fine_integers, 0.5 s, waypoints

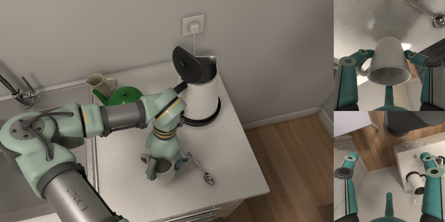R 382 16 469, 0 0 -100, 0 100 0, 142, tips 0 -82 147, 71 41 147, -71 41 147. L 278 437 93, -29 -3 -96, 48 -87 -12, 72, tips 0 44 146, 39 -23 146, -36 -22 146. Camera 112 255 790, 41 33 -85, 54 -84 -7
38243,1648,46932,-3,-31388,19,14210,0,-8181,14669,7068,4080,14675,-7069,4079,14675,27831,43720,9329,-29595,-7961,4569,7183,0,4397,14603,3915,-2268,14637,-3637,-2206,14613

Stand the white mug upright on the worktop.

38277,1619,46929,-5,-31396,0,14210,0,-8180,14669,7068,4079,14675,-7068,4079,14675,26226,45545,6464,-29585,-7975,4541,5731,100,2099,14007,463,-390,13336,-567,-869,13509
